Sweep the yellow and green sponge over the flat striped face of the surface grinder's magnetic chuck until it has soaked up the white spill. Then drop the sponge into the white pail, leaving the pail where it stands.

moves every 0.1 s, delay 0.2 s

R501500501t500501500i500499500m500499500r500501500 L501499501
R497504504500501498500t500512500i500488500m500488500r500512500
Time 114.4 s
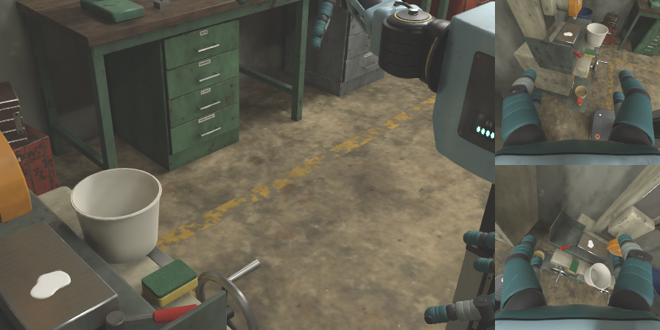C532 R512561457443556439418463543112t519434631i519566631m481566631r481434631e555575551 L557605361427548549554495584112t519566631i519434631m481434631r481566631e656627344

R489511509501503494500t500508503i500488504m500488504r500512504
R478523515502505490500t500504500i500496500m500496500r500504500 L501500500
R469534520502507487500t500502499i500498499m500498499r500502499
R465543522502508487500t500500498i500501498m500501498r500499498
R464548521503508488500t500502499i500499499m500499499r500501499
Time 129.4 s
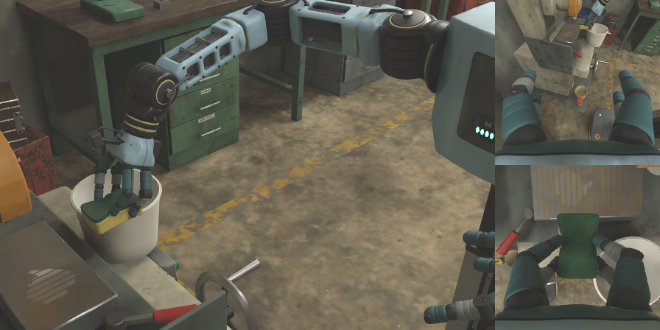C532 R441650465467590473439501579039t519474631i519529632m481531632r481469632e517585530 L557605361427548550554495584112t519566631i519434631m481434631r481566631e656627344

R504503561504522493500
R502509559504521493500
R499517554504520494500
R495528539503515495500
R491538524502509497500
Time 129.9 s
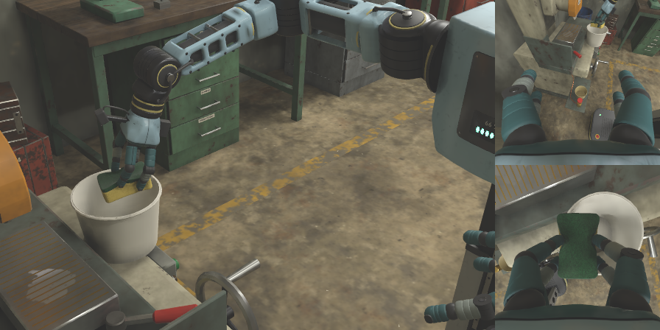C532 R442653491470595488466501594039t519474631i519529632m481531632r481469632e523583536 L557605361427548549554495584112t519566631i519434631m481434631r481566631e656626344

R489543510502504499500
R488544501
R489544497
R489543496
R490538496
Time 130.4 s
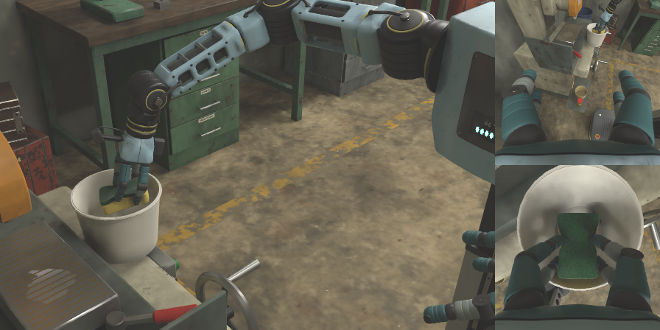C532 R437671497472596493474500597039t519474631i519529632m481531632r481469632e517587529 L557605361427548549554495584112t519566631i519434631m481434631r481566631e656626344

R492531496500500501500e485512478
R496519497e490508485
R498508498
hold
hold
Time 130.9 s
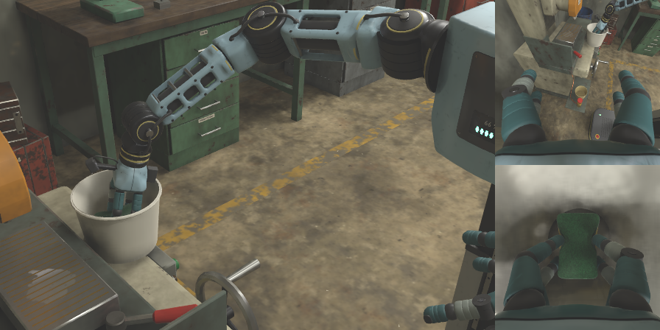C532 R433684496472596493475500597039t519474631i519529632m481531632r481469632e512592522 L557605361427548549554495584112t519566631i519434631m481434631r481566631e656626344

hold
hold
hold
hold
R502499499
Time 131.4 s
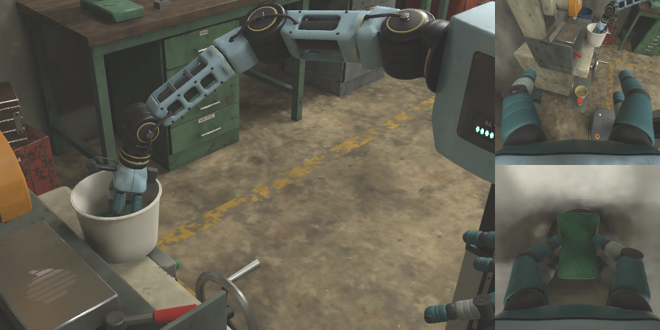C532 R433684496472596493474500597039t519474631i519529632m481531632r481469632e512592522 L557605361427548549554495584112t519566631i519434631m481434631r481566631e656626344

hold
hold
hold
hold
Rt500497500i500501500m500499500r500500499
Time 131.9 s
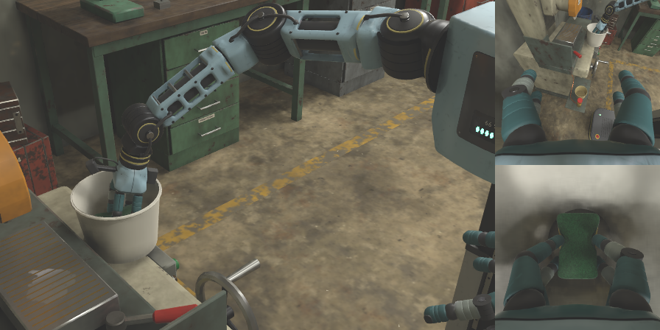C532 R433684496472596493474500597039t519474631i519529632m481531632r481469632e512592522 L557605361427548549554495584112t519566631i519434631m481434631r481566631e656626344

R501498500t500486500i500512500m500509500r500490500
Rt500480499i500518499m500516499r500484499
Rt500482499i500517499m500515499r500485499
Rm500511499
Rt500496500m500505500r500495500
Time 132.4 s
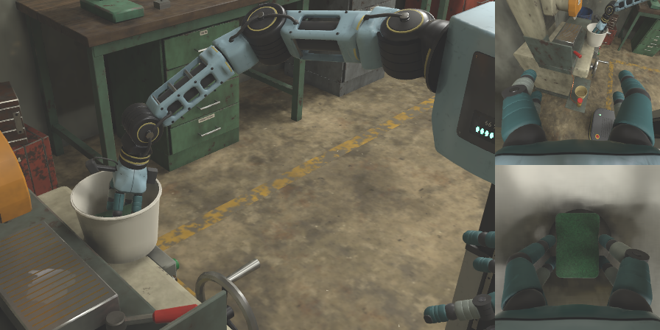C532 R433683496472596493474500597071t519456631i519543632m481544631r481456631e512592522 L557605361427548549554495584112t519566631i519434631m481434631r481566631e656626344

Ri500502500r500499500
hold
R502498500
R502497500
R502495500i500499500
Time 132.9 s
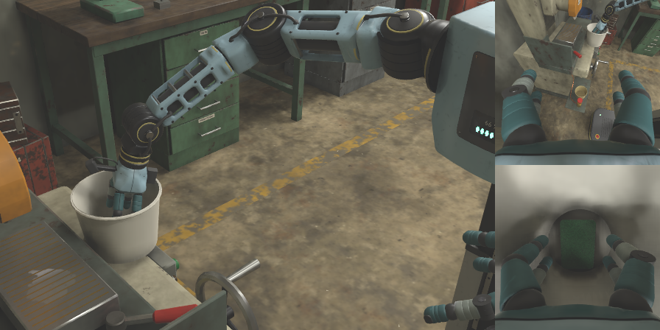C532 R433683496472596493474500597081t519451631i519549631m481549631r481452631e512592522 L557605361427548549554495584112t519566631i519434631m481434631r481566631e656626344

R503492500
R504482501
R506471501
R509456502
R511445502
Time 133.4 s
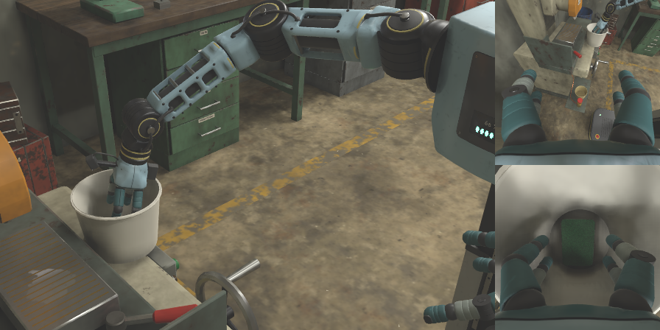C532 R434678496471596493474500597080t519452631i519548631m481549631r481452631e513590525 L557605361427548549554495584112t519566631i519434631m481434631r481566631e656626344

R513438503
R512437503
R511445502
R509455502
R506472501
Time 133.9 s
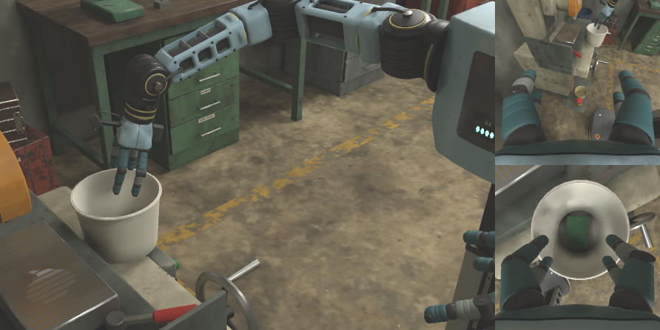C532 R438654497471595493474500597080t519452631i519548631m481549631r481452631e521584534 L557605361427548550554495584112t519566631i519434631m481434631r481566631e656626344

hold
hold
hold
hold
hold
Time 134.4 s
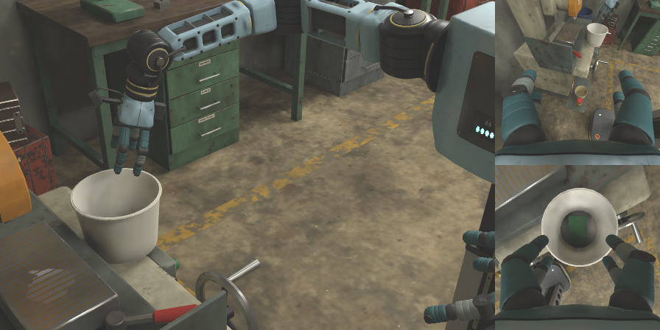C532 R439647497472596493474500597080t519452631i519548631m481549631r481452631e523583536 L557605361427548549554495584112t519566631i519434631m481434631r481566631e656626344

hold
hold
hold
hold
hold
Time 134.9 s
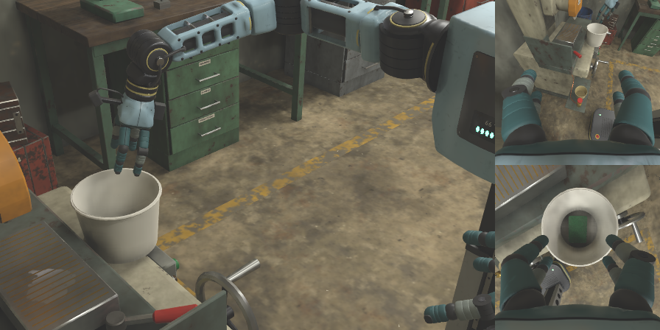C532 R440647497472596493474500597080t519452631i519548631m481549631r481452631e523583536 L557605361427548549554495584112t519566631i519434631m481434631r481566631e656626344

hold
hold
hold
hold
hold
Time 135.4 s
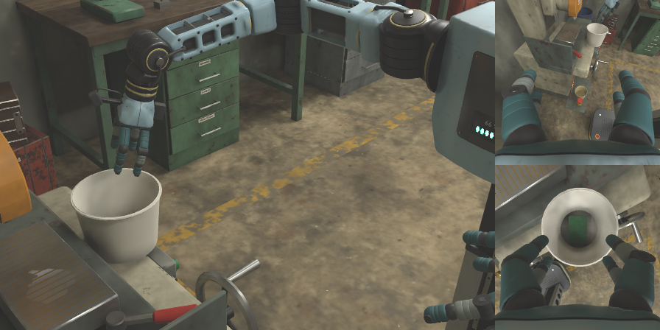C532 R439647497472596493474500597080t519452631i519548631m481549631r481452631e523583536 L557605361427548549554495584112t519566631i519434631m481434631r481566631e656626344

hold
hold
hold
hold
hold
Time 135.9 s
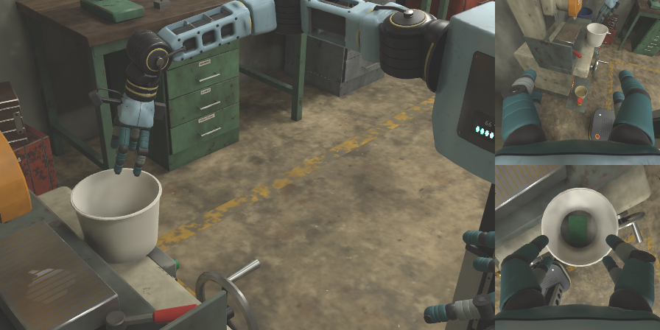C532 R439647497472596493474500597080t519452631i519548631m481549631r481452631e523583536 L557605361427548549554495584112t519566631i519434631m481434631r481566631e656626344

done
